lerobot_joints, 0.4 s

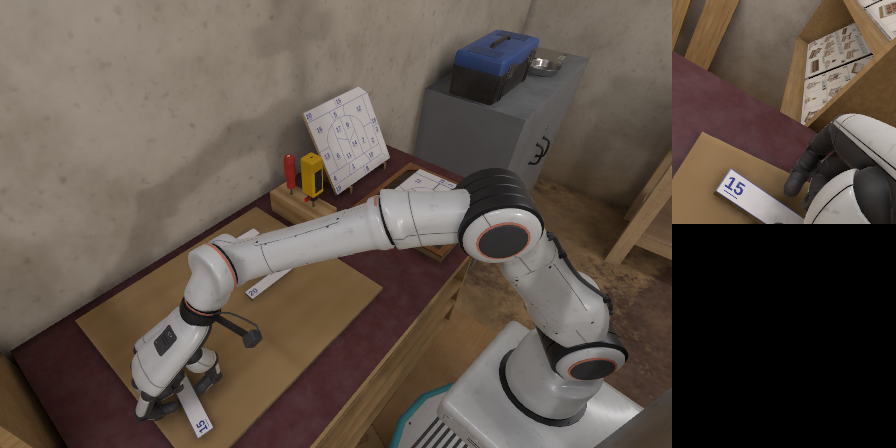R joints -44 33 81 22 51 -76, 489 563 22, -1 -1 -100, 7 100 -1, 17, tips 24 40 155, 24 94 157, 9 62 106, -14 57 94, -30 56 85. Torso joints 408. Base. Camera 80 575 744, 54 -50 -67, -68 -74 1
{"j1.pos": -44.1, "j2.pos": 32.8, "j3.pos": 80.9, "j4.pos": 22.5, "j5.pos": 50.5, "j6.pos": -76.4, "grip.pos": 13, "thumb_x.pos": 24.2, "thumb_y.pos": 39.6, "thumb_z.pos": 154.5, "index_x.pos": 24.1, "index_y.pos": 93.9, "index_z.pos": 156.8, "middle_x.pos": 8.9, "middle_y.pos": 62.2, "middle_z.pos": 105.7, "ring_x.pos": -14.0, "ring_y.pos": 57.2, "ring_z.pos": 94.2, "little_x.pos": -30.0, "little_y.pos": 55.8, "little_z.pos": 85.0, "t1.pos": 407.7, "forward.pos": 0.0, "left.pos": 0.0, "turn_left.pos": 0.0}

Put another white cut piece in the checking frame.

{"j1.pos": -44.2, "j2.pos": 33.5, "j3.pos": 81.2, "j4.pos": 23.3, "j5.pos": 49.6, "j6.pos": -76.8, "grip.pos": 13, "thumb_x.pos": 24.0, "thumb_y.pos": 39.4, "thumb_z.pos": 155.2, "index_x.pos": 24.4, "index_y.pos": 94.0, "index_z.pos": 155.9, "middle_x.pos": 8.9, "middle_y.pos": 62.3, "middle_z.pos": 105.9, "ring_x.pos": -14.0, "ring_y.pos": 57.2, "ring_z.pos": 94.3, "little_x.pos": -30.4, "little_y.pos": 55.8, "little_z.pos": 85.2, "t1.pos": 407.6, "forward.pos": 0.0, "left.pos": 0.0, "turn_left.pos": 0.0}
